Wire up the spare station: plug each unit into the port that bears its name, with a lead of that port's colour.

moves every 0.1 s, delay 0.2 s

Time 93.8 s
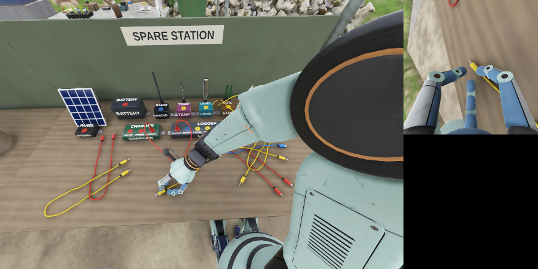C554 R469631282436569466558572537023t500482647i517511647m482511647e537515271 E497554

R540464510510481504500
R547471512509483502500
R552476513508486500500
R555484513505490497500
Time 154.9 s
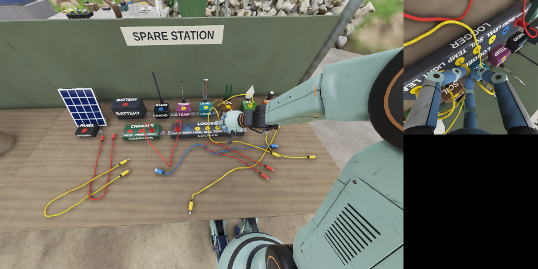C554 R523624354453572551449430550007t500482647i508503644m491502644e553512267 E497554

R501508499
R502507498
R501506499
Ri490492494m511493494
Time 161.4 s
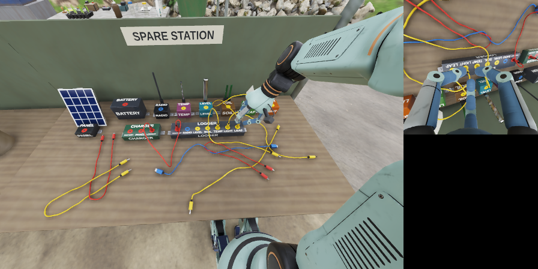C554 R543603341471596501414474544020t500482647i515509647m485509647e554509260 E497554

R524512493489500469500
R526516493489500469500
R527520492489501469500
R528525491489501470500
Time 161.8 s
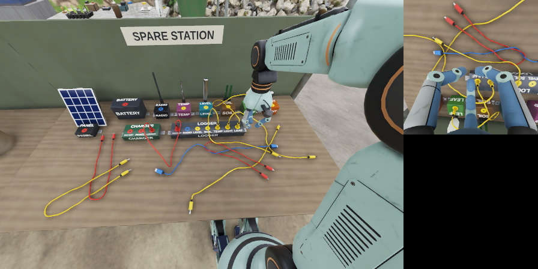C554 R555605337515597482413522544020t500482647i515509647m485509647e552512268 E497554

R529531490489500472500
R529538491492499479500
R526542492495499487500
R518539494497500494500
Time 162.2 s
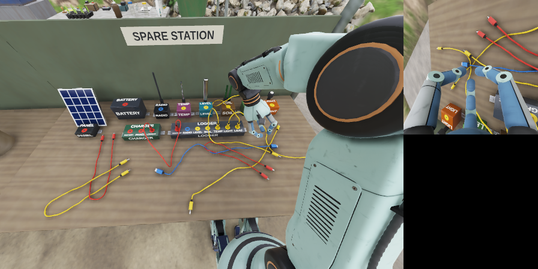C554 R568615333554578468432563538020t500482647i515509647m485509647e548519281 E497554

R508531497
R503519498
R501509499
hold
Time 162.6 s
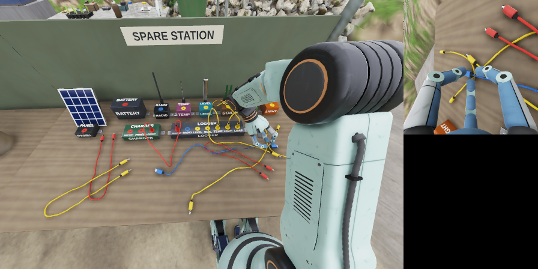C554 R577630330563569464440572534020t500482647i515509647m485509647e547527290 E497554

hold
R500500500
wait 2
R503500496502498503500
R507500492503496506500
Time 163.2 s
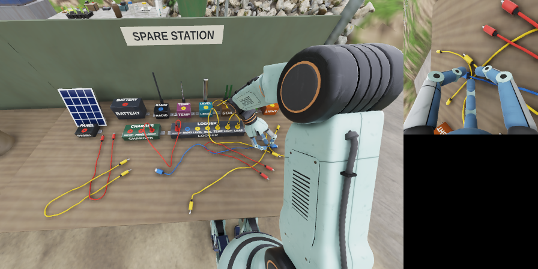C554 R577633330563569465440572534020t500482647i515509647m485509647e547528292 E497554

R509500490504496507500
R508502491504496507500
R509506493502497505500
R511511494
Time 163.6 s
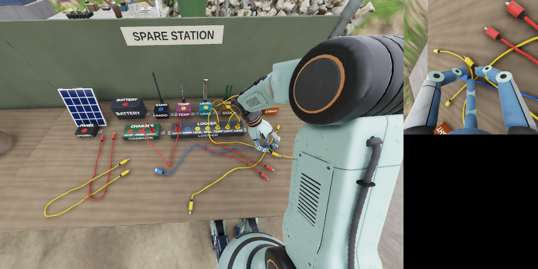C554 R579633328559575470433566534020t500482647i515509647m485509647e549524287 E497554

R509513496
R505512498
R501508499
R500505500
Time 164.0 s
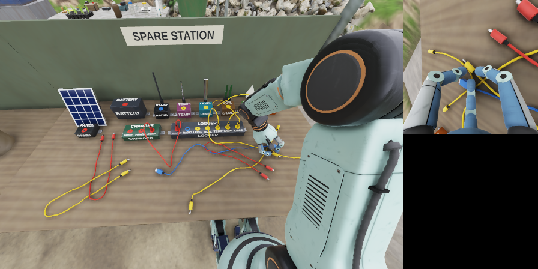C554 R583637325556578473429563533020t500482647i515509647m485509647e551523285 E497554

hold
R500502500
hold
hold
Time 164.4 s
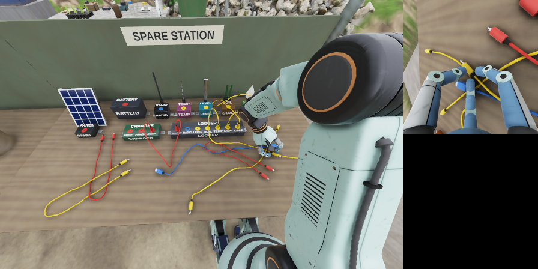C554 R584639325556578473429563533019t500482647i515509647m485508646e551524287 E497554

hold
Ri491495500
Ri483490491m507497500
Ri483490490m518491491
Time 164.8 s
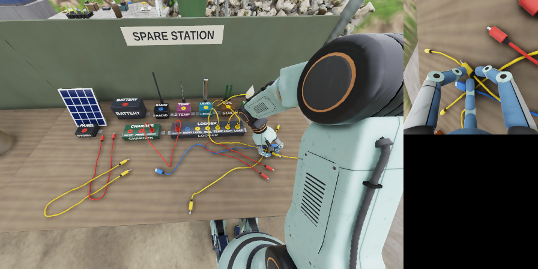C554 R583640325556578473429562533019t500482647i515509647m485507646e551524287 E497554

hold
Ri493496495
Ri493499496m511496493
Ri493500497
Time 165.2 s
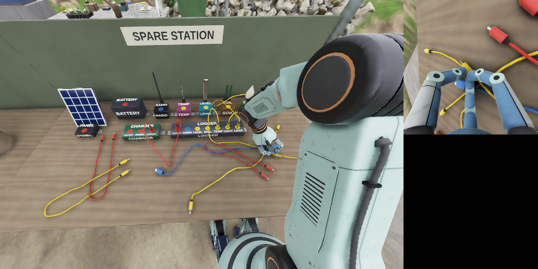C554 R583640325556578473429563533003t500482647i503498640m492502643e551524287 E497554

Ri494500497
hold
hold
R500496500i513511507m492508503
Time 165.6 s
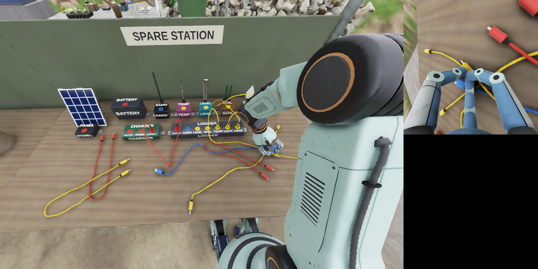C554 R583640325556578473429563533003t500482647i503498640m493501643e551524287 E497554

R500491500
R496486502i511510506
R491482504m496503502
R486481506
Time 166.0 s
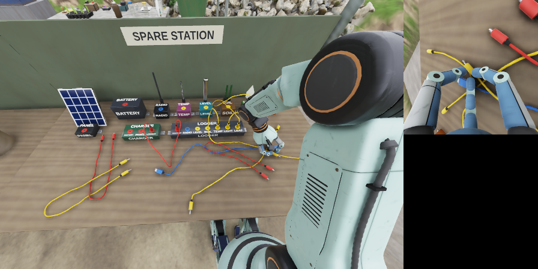C554 R583637325556578473429563533015t500482647i513506645m487507645e551523286 E497554

R484483508
R489491506
hold
hold
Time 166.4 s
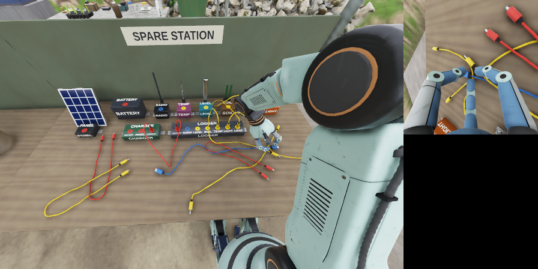C554 R578630328557578473429563533020t500482647i515509647m484509647e550521283 E497554

hold
R502506500499502497500
R504511500497504494500
R505514501496504492500
R505513500496504493500
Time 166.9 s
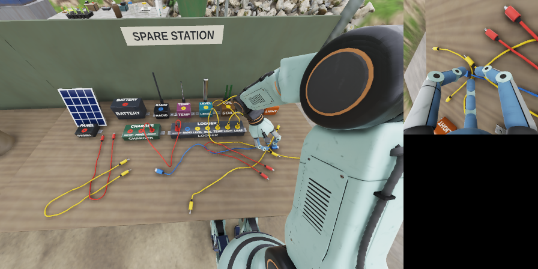C554 R578631328558577472431564534020t500482647i515509647m484509647e549522284 E497554

R508513497498502496500
R512512495
R510512495
R505511497500500500500
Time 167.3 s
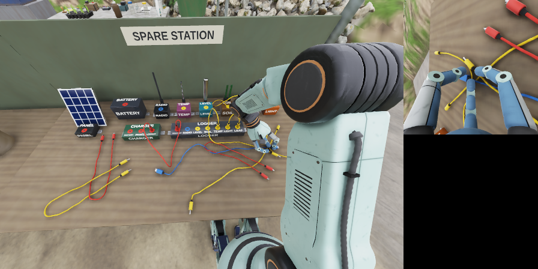C554 R581636327563570465439572534020t500482647i515509647m484509647e549528291 E497554

R502508498
R501506499
R501505499m498505502
hold
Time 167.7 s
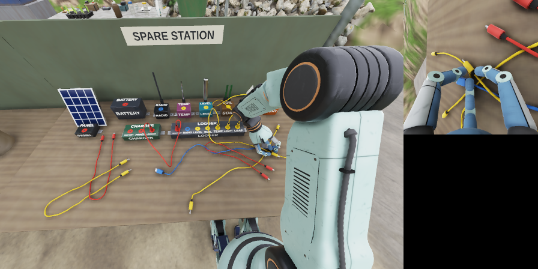C554 R583640326563570465439572534018t500482647i515508646m486505645e549529293 E497554

Ri500503501m497507503
Rm497508503
R502503499i500504501m496509503
R501497499m496510503
R500492499i501505501m496511503
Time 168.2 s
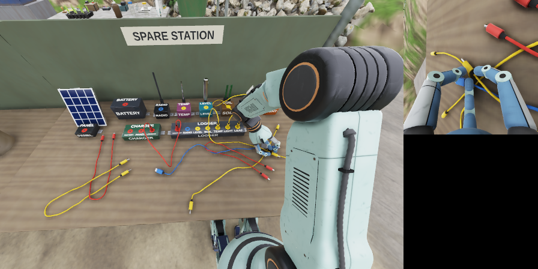C554 R583640326563570466439572534017t500482647i515507646m486504645e549529293 E497554

R499493498i501502500m496510503
R498497497i500499500m497507502
R500504497m498504501
R502509497m500502501
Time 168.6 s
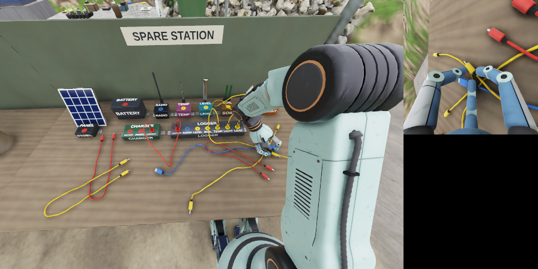C554 R583638326563570465439572534023t500482647i516511647m483513648e549528292 E497554

R502509498i500499500m500502501
R502507499m500503501
Rm500505501
hold
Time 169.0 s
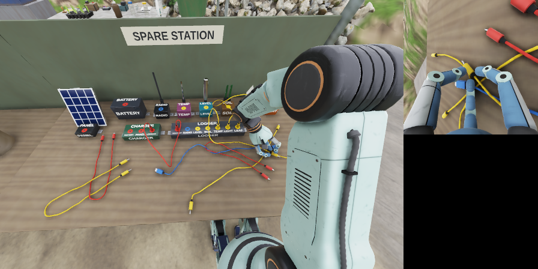C554 R583640325563570466439572534020t500482647i515509647m483508647e549528292 E497554

hold
Ri500502500m500506502
Rm500507502
hold
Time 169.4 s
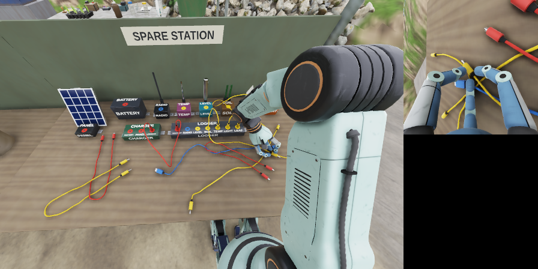C554 R583640325563570466439572534019t500482647i515508646m484508646e549529292 E497554

hold
Rm500508502
Ri500503501
Ri482491491m517491492
Rm518491491
